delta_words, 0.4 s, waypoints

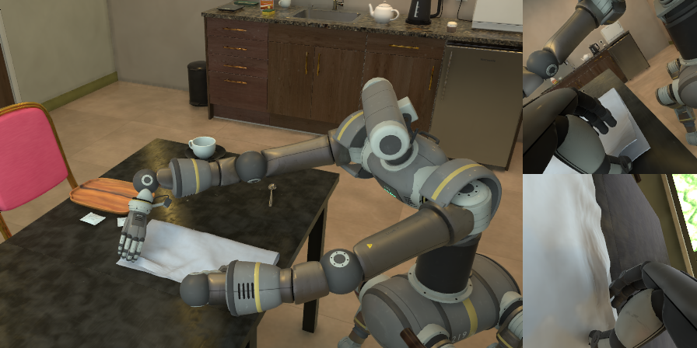R -352 850 1099, -37 93 -8, 21 0 -98, 38, tips 13 14 104, 18 67 105, 3 64 106, -11 64 102, -24 65 92. L -33 839 938, 30 90 31, -35 41 -84, 37, tips 13 -15 104, 18 -64 105, 3 -64 105, -11 -64 102, -23 -66 91. Camera 865, 1 48 88, 100 -1 0

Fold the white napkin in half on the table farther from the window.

R up 2 tipaway 0 close 2t500500500i500497500m500500499r500500500l500501500 L left 1 up 3 near 1 tipnear 1 tipleft 1 close 1t500500500i500500501m500500500r500500500l501500500
